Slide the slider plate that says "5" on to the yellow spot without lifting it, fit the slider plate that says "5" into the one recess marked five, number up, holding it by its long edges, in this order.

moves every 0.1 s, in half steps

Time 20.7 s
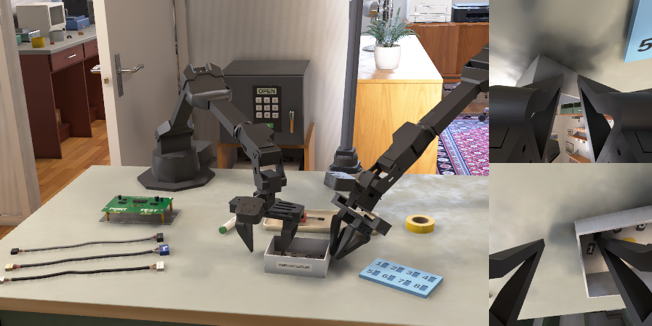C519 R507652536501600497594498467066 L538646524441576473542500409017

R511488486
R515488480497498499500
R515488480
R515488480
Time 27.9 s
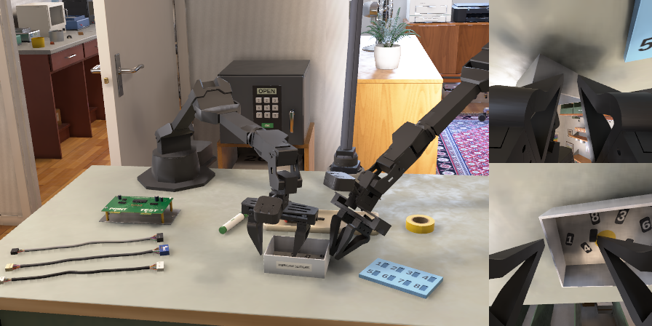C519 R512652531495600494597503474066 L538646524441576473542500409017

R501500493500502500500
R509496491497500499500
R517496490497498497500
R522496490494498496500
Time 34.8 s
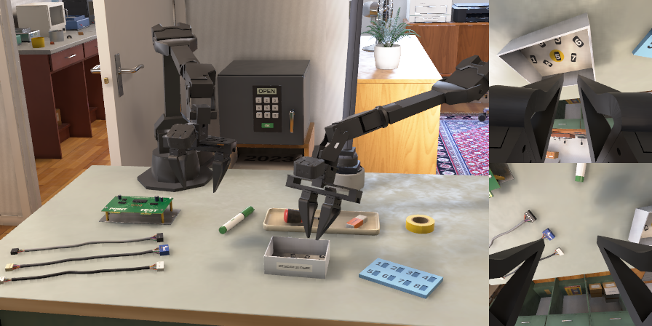C519 R472621552497599490596500472066 L526638526472589465584505446017

L455514494508466494500
L465518492507474497500
L474512492504482498500
L479506492503488501500
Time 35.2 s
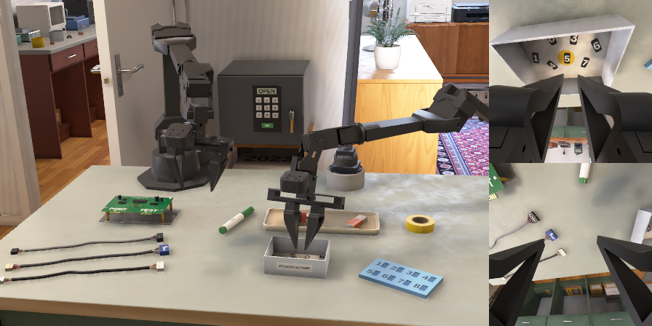C519 R471621553497600491596500472066 L521643525481592465591503460017

L484496494
L489490496502494504500
L492484497500496504500
hold
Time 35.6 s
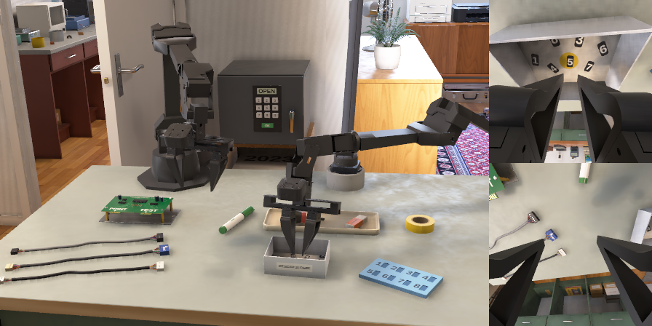C519 R471621553497600491596500472066 L520646524484593466593502464017

hold
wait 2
L495488498500500504500
L496498500502502504500
L496504502503502503500
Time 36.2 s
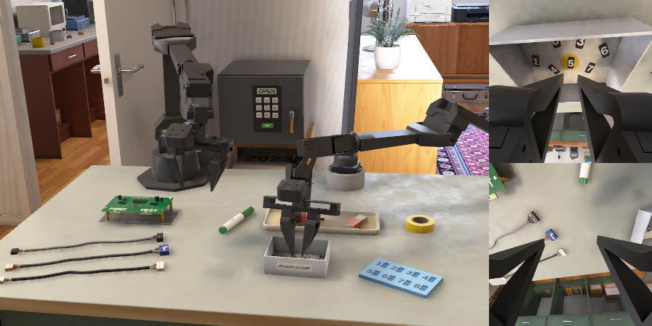C519 R471621553497600491596500472066 L520647525484593467593503464017

L496506502
L497504499503502501500
L497504499503502501500
L497502497
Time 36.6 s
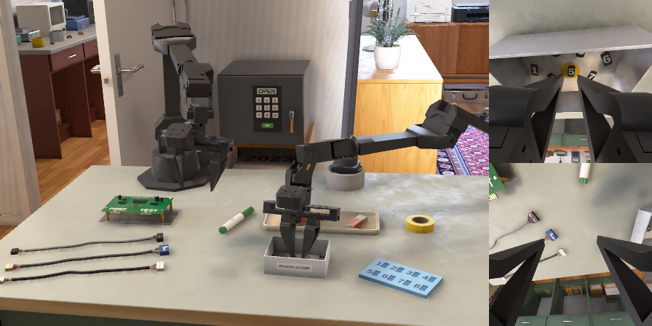C519 R471621553497600491596500472066 L520650526485594469593503462017

L496496495502500504500
L496494495
L496492495
L497494497
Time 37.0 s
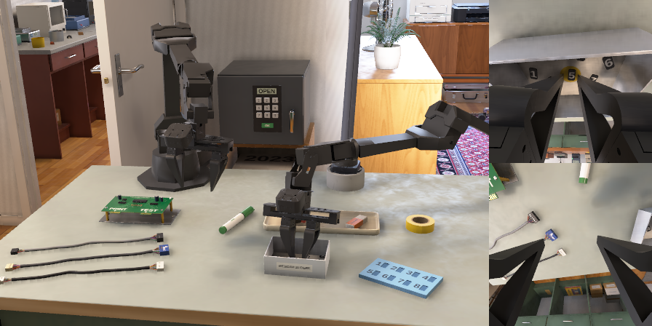C519 R471621553497600491596500472066 L520651526485594470593503462017

L499494498501500502500
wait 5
L499492498501500502492
hold
hold
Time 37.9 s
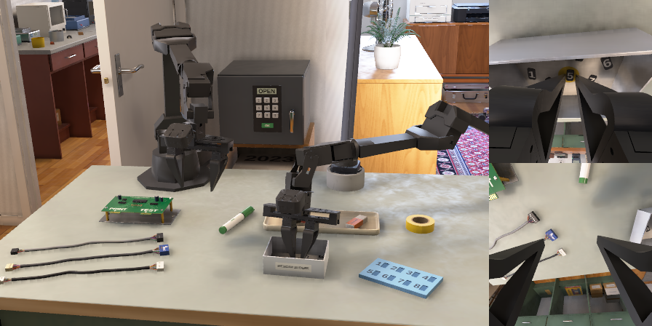C519 R471621553497600491596500472066 L520651525484594470593503462009

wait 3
L495454498499500507500
L491416495496500511500
L505394491
L518374487496500511500
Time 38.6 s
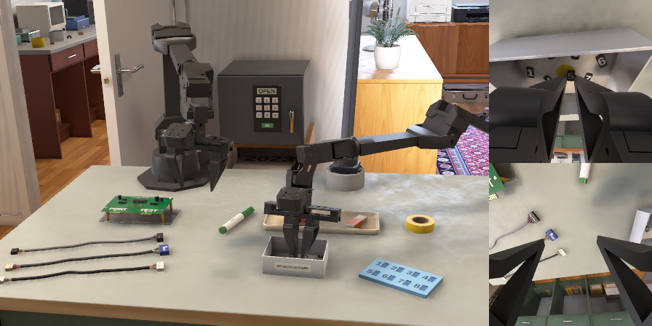C519 R471621553497600491596500472066 L521648526485594470592503462009

L536366479497504512500
R501472497 L556382468496510511500
L571410458495518509500
L585434454495524509500
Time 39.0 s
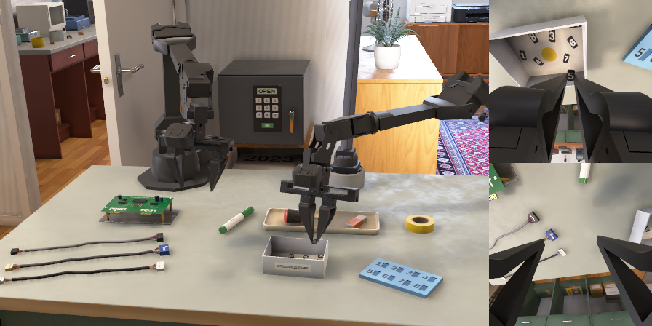C519 R471621553497600491596500472066 L528638523483594470590503457009

L594454455495530509500
L595464458495530509500
L588476462495526509500
L577488467495518509500
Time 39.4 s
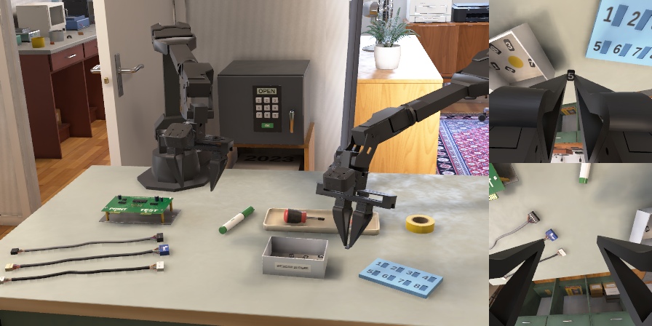C519 R471621553497600491596500472066 L543638516478594473582502442009

L563500473495512509500
L549504477
L534500482
L525494486
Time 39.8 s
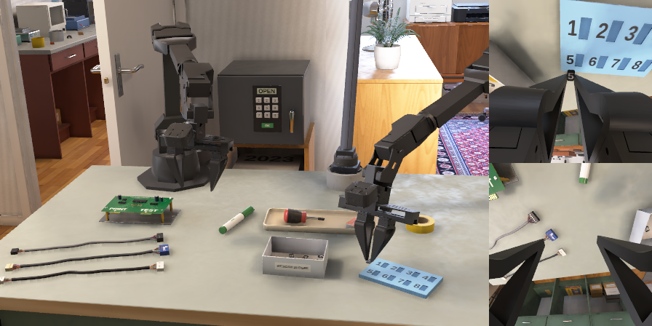C519 R471621553497600491596500472066 L554645512477594474579502438009

L513486490
L507480490
L503474492
hold
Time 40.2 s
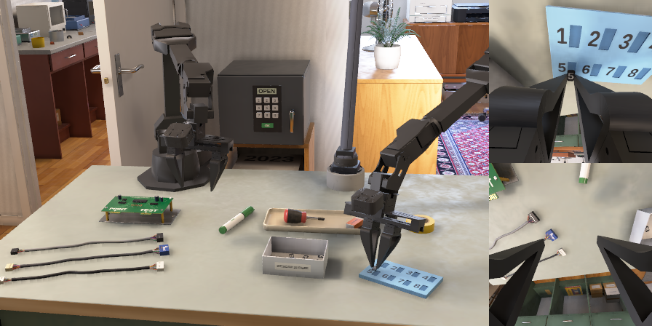C519 R471621553497600491596500472066 L556648512476594474579503438009

L497466495494500507500
hold
hold
L493462494
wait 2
L493476499498500505500
L495490503499502503500
L495494503
L493496503
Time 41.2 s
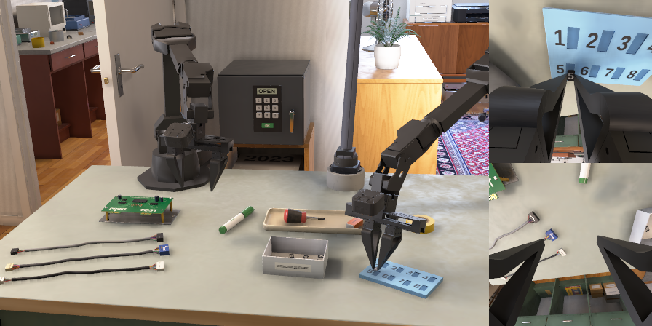C519 R471621553497599490596500472066 L556648512477594474578502438009

hold
L493498503
hold
hold
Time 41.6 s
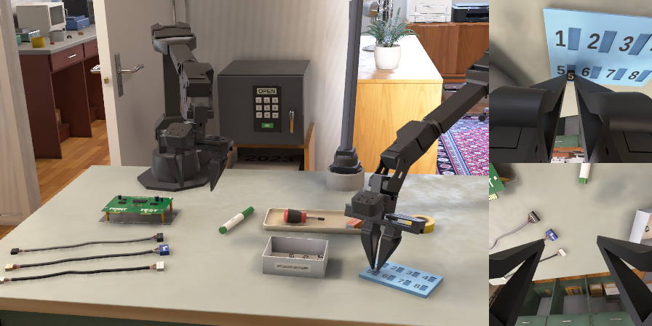C519 R471621553497599490596500472066 L556649512476594474578502438009

L494494501
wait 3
L494492501500500500500
L494494501
L494494501
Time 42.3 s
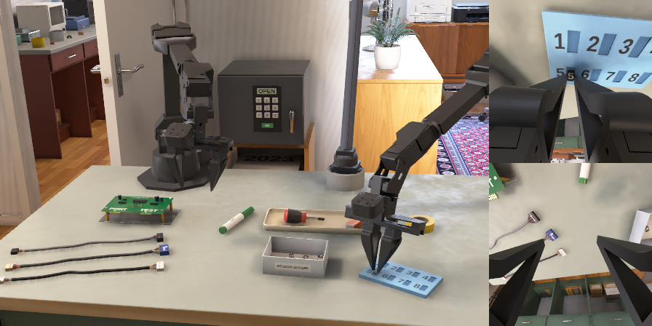C519 R471621553497599490596500472066 L556650512478594474578502438009

L491490500
L491490500
L491492500499502503500
hold
hold
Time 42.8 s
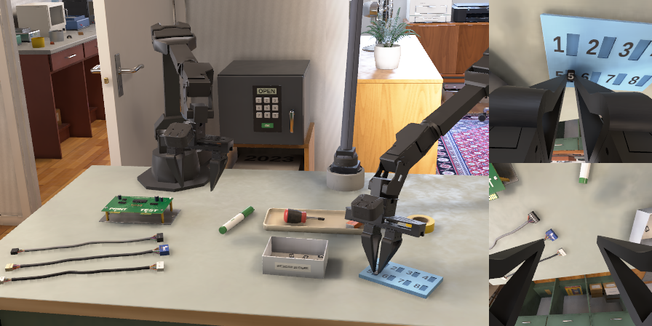C519 R471621553497599490596500472066 L557650512478594475578501438009

hold
R501474497
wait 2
L488486499497500503500
L485484496
L485484496498500505500
hold
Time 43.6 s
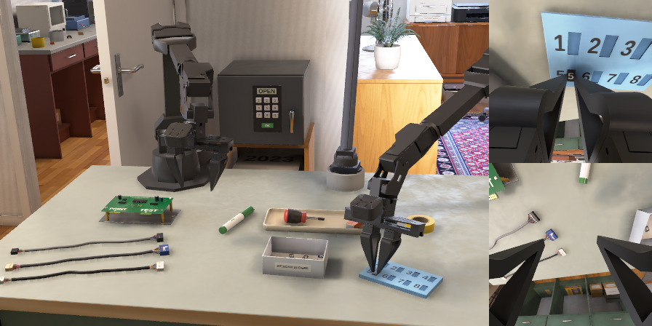C519 R471621553497599490596500472066 L556650512478594475578502438009

L488482497
L488482497
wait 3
L488484497497500503505
hold
hold
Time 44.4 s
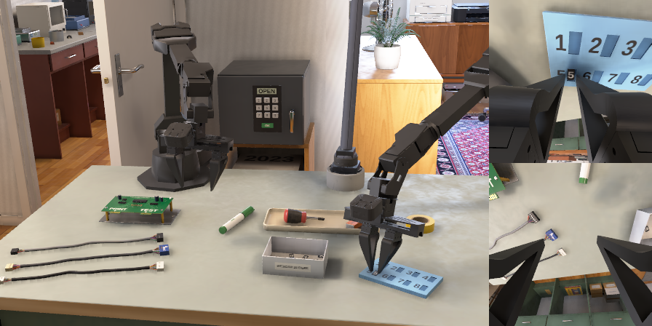C519 R471621553497599490596500472066 L556650512478594475578502438014

hold
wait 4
L488452499496502506500
L489420501495500509500
L498392510
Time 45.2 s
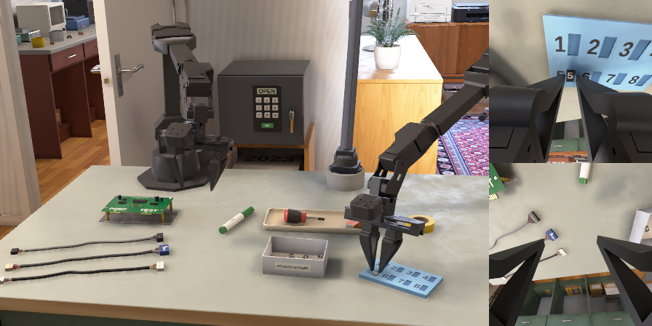C519 R471621553497599490596500472066 L556650513479595475578501438014

L508368516495500509500
L526362528
L546372538
L559384543
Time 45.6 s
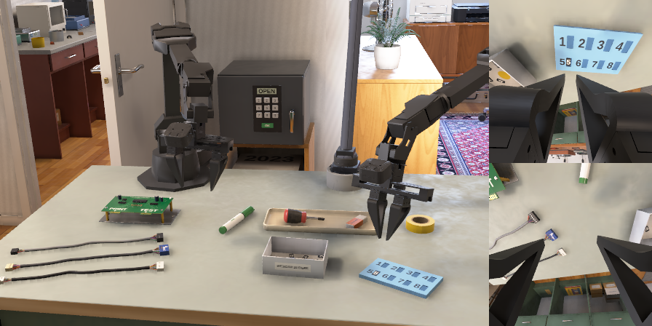C519 R471621553497599490596500472066 L561633517478594474579502438014

L562396544
L554410537
L542426529
L526446519
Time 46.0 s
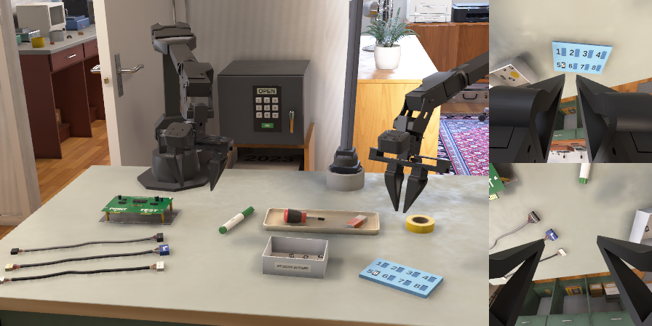C519 R471621553497599490596500472066 L570622522478594474579502438014

L514460511
hold
hold
hold
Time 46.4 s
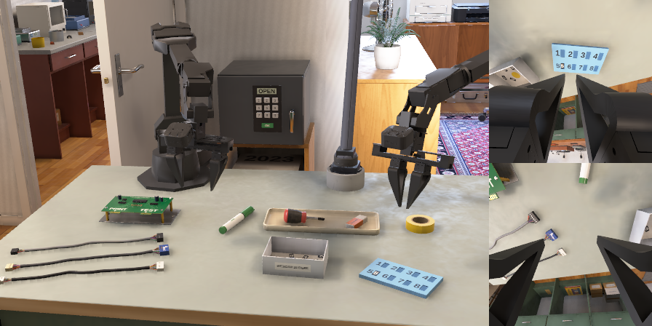C519 R471621553497599490596500472066 L571621523478594474579502438014

hold
hold
hold
hold
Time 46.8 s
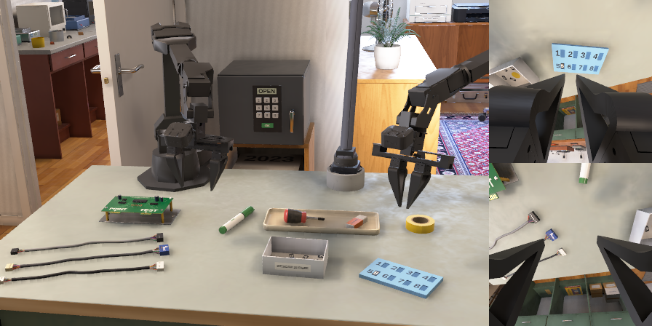C519 R471621553497599490596500472066 L571621523478594474579502438014

hold
hold
hold
hold
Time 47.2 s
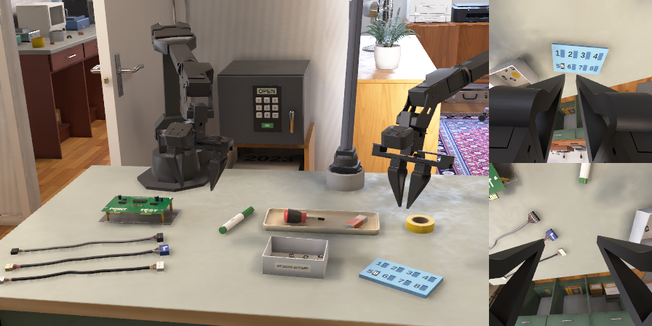C519 R471621553497599490596500472066 L571621523478594474579502438014

done
